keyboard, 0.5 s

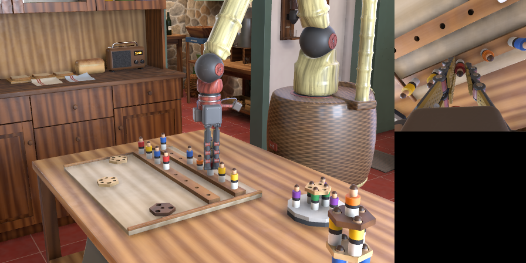R 31 471 1310, 0 100 0, -18 0 98, 19. Base. Camera 537, 0 28 96, 100 2 0

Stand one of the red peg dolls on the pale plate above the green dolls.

> r12 s1 x18
